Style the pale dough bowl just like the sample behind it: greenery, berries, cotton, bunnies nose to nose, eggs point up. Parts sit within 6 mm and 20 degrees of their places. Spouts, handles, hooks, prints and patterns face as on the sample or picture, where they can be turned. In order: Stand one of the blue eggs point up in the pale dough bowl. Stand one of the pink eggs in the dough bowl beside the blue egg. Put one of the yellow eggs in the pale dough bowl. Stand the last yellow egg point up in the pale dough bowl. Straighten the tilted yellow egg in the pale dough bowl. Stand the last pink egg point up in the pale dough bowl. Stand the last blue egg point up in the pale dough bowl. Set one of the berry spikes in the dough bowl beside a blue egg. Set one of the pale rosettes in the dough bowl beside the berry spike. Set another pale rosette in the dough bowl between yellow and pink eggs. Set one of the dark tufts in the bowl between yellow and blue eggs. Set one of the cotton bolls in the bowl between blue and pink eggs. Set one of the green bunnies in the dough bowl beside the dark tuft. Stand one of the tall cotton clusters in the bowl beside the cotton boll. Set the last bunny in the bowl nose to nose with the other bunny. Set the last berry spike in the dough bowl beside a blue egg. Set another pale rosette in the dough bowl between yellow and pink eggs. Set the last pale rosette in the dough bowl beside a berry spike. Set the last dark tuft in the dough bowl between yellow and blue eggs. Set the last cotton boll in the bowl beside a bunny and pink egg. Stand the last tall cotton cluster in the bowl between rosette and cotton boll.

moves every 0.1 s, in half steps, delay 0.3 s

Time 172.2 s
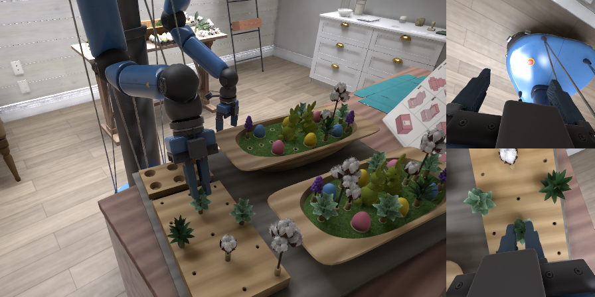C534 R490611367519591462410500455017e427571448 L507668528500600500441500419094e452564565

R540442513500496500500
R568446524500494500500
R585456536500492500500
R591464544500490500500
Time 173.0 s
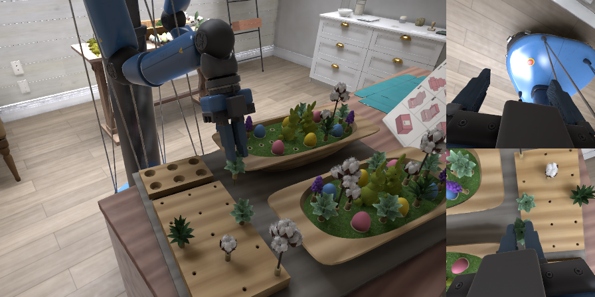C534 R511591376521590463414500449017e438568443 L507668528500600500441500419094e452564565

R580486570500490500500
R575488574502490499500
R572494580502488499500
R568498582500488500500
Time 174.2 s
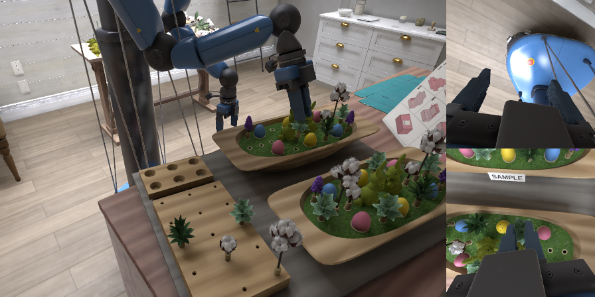C534 R552591417528591468424500434017e461561449 L507668528500600500441500419094e452564565

R500510500
R501522502
R498530501
R498532501
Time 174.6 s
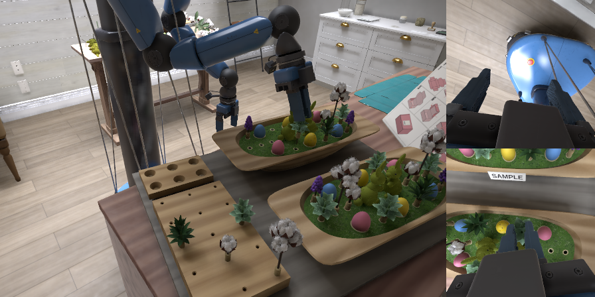C534 R552592417528591468425500434017e460561450 L507667528500600500441500419094e452564565

R500528500
R500520500499498503524
R500510500
R500502500500500500500
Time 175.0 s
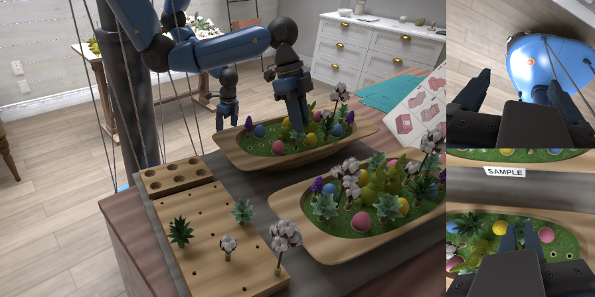C534 R552598417528591468425500434017e459562450 L507667528500600500441500419094e452564565

R500500500
hold
hold
hold
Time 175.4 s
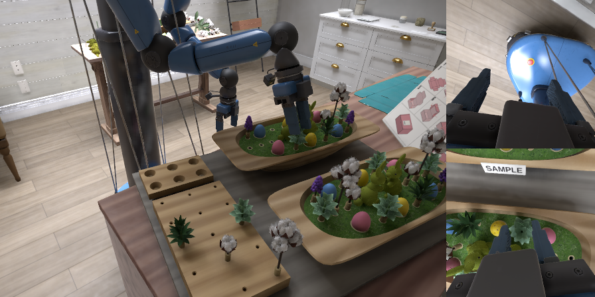C534 R552600417527591468425499434041e459562450 L507668528500600500441500419094e452564565

hold
hold
hold
hold
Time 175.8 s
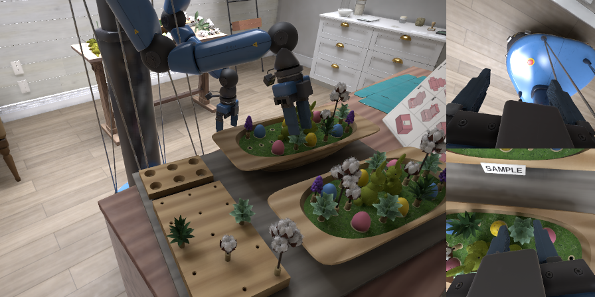C534 R552600417527591468425500434041e459562450 L507667528500600500441500419094e452564565

hold
hold
hold
R500488500
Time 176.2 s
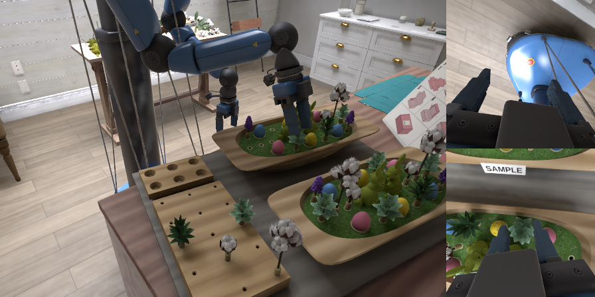C534 R552600417527591468425500434041e459562450 L507668528500600500441500419094e452564565

R496476497
R490468485501496497500
R478466469499492498500
R462476445499486498500
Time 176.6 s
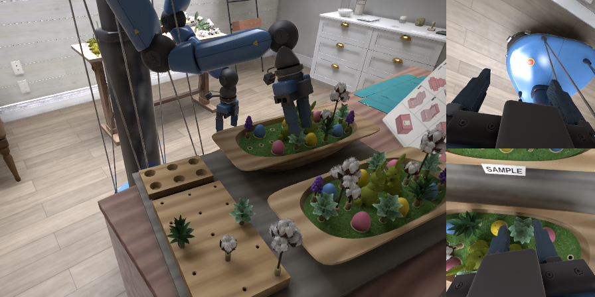C534 R552599417527591468425499434041e459562450 L507668528500600500441500419094e452564565

R451490428499480498500
R446502420496478497500
R446508420496480497500
R446512420496480497500
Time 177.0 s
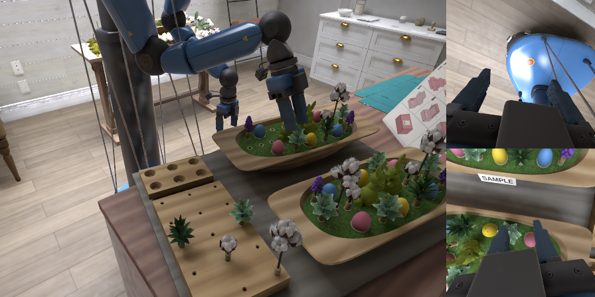C534 R546593408531590471431501428041e455563448 L507668528500600500441500419094e452564565

R447514421496480497500
R445516422498480496500
R445518422498478496500
R445520422498478496500
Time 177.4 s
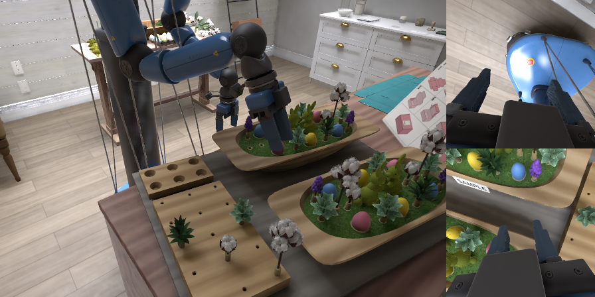C534 R534595390538589474443500418041e446566443 L507667528500600500441500419094e452564565

R448520423496480497500
R451522428497482499500
R457526437499484498500
R470524457499488498500
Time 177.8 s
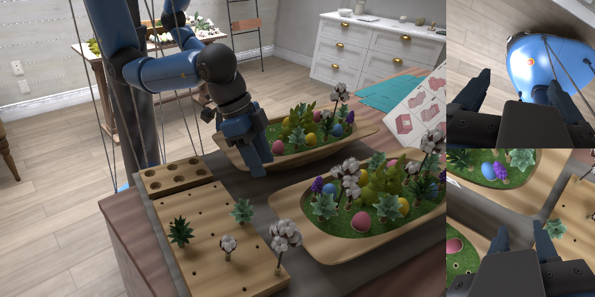C534 R522599373544587480458501409041e440567439 L507667528500600500441500419094e452564565

R485518479
R494510492
hold
hold
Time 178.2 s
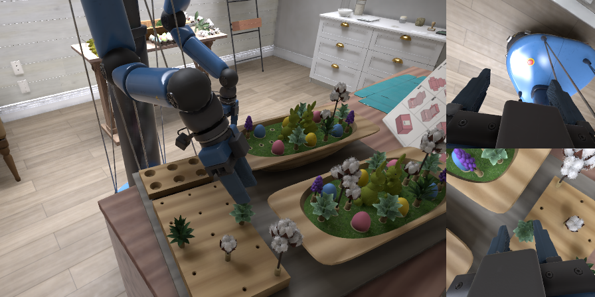C534 R514604361547587484468501405041e438566433 L507667528500600500441500419094e452564565

hold
R500504500500496500497
R503510501500492500500
R502518499500490500500
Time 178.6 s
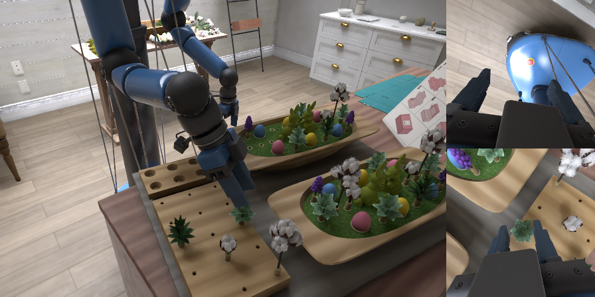C534 R513605360547587484468500405041e438566433 L507668528500600500441500419094e452564565

R500524500500488500500
R501520502500488500500
R501512502500492500497
R500506500
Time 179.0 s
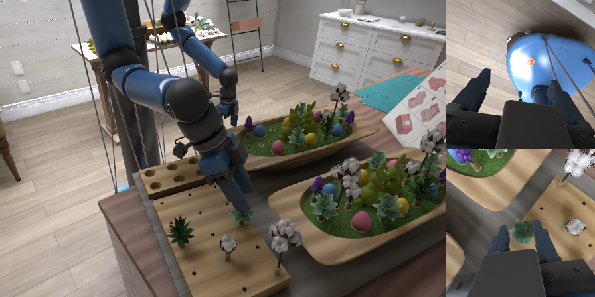C534 R514608360548587487473500404038e438566432 L507667528500600500441500419094e452564565

hold
hold
R499500503500500500497
hold
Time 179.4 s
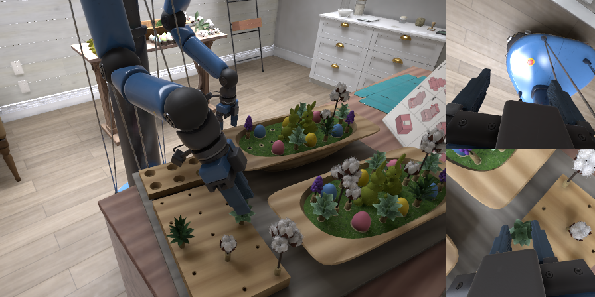C534 R514611360549587489478500402035e438565431 L507667528500600500441500419094e452564565

R500500500500500500497
hold
R500498500500500500497
hold
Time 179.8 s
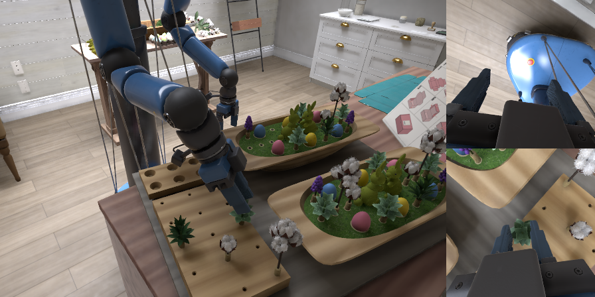C534 R514611361549587489478500402029e438566432 L507668528500600500441500419094e452564565

R500500500500500500497
hold
R500500500500500500497
hold
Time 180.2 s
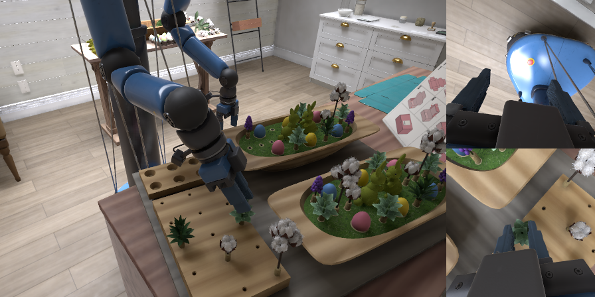C534 R514611361549587489478500402023e438566431 L507667528500600500441500419094e452564565

R500498500500500500497
hold
R500500500
hold
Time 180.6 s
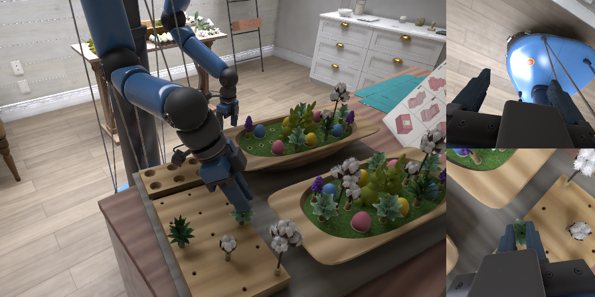C534 R514611361549587489478500402019e438566431 L507667528500600500441500419094e452564565

R500500500500500500497
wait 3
R500498500498500501500
R500488500
R498474501
R499458503
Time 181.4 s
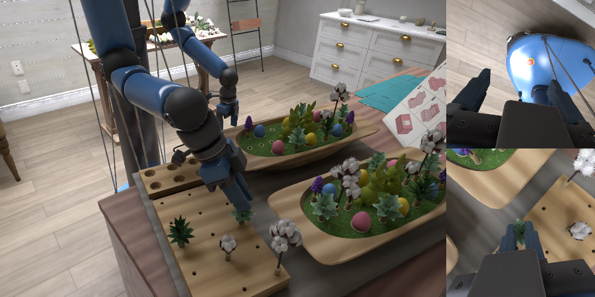C534 R514611361549587489478500402017e438565431 L507668528500600500441500419094e452564565

R501444506500502500500
R504434522500508500500
R506434544500514500500
R508444565500520500497
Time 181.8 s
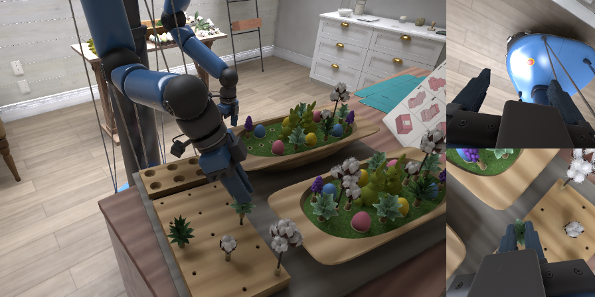C534 R514604361548587489478499402017e438565431 L507667528500600500441500419094e452564565

R512456581500526500500
R513472589502528499500
R513482592502530499500
R513488592500530500500
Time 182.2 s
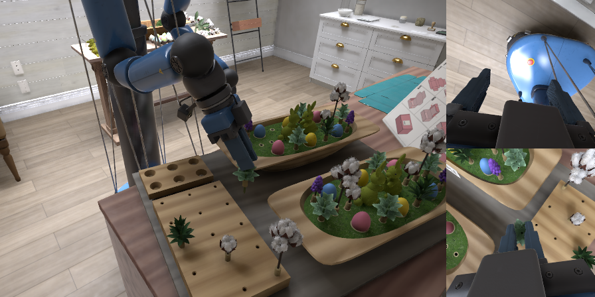C534 R515591372547587482466499406017e438567436 L507668528500600500441500419094e452564565

R513492592500530500500
R511496593502530499500
R511500593502528499500
R510508587500526500500
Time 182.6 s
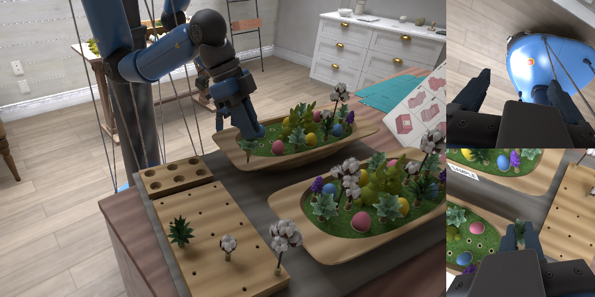C534 R518587392541587472445499416016e434570447 L507667528500600500441500419094e452564565

R511516575500524500500
R506520548502516499500
R503520523502508499500
R501514506
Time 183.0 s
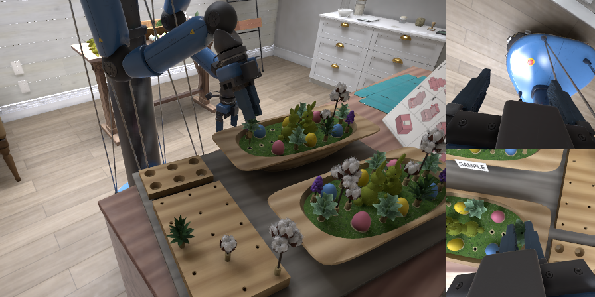C534 R520588412535586464429499430016e431571454 L507667528500600500441500419094e452564565

hold
R500500500
hold
hold
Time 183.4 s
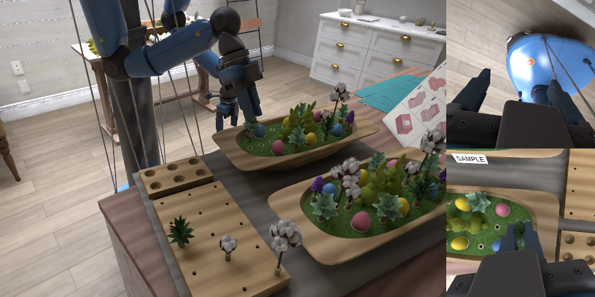C534 R521591417533586462425500434016e429571455 L507667528500600500441500419094e452564565

hold
R500506500
R502514499
R502522499
R500524500
R498526501
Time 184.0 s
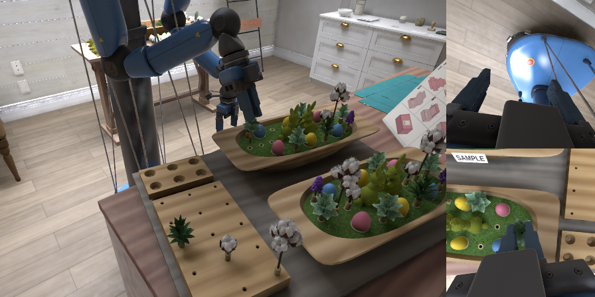C534 R521592417533587462425500434016e429571455 L507668528500600500441500419094e452564565

R498526501
R500520500
R500512500500500500525
R500506500
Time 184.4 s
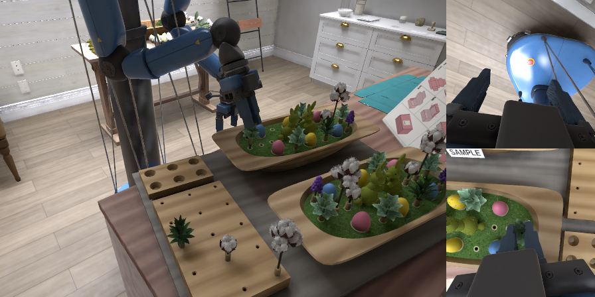C534 R521598417533587462425500434016e428571455 L507668528500600500441500419094e452564565

hold
R501500502
hold
R500500500
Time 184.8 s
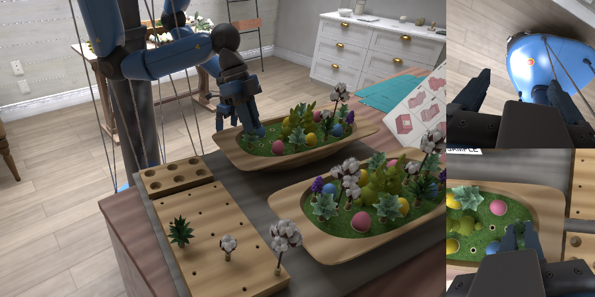C534 R521600417533587462425500434016e427571456 L507667528500600500441500419094e452564565

hold
hold
R500488500
R498474496
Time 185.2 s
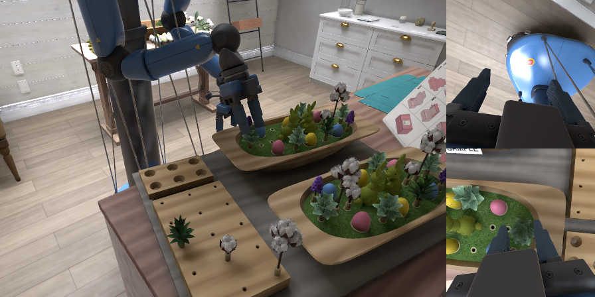C534 R521600417533587462425500434041e427571456 L507667528500600500441500419094e452564565

R491466482500498500500
R481466462500496500497
R468476440500494500500
R458486420500492500500
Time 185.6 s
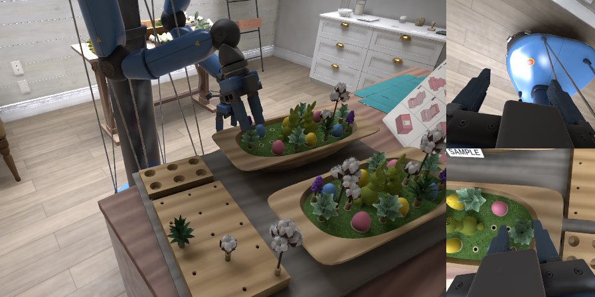C534 R521597416533587462425500434041e427571456 L507668528500600500441500419094e452564565

R454494413500490500500
R453500411500492500500
R454506413498492501500
R454508413498492501500
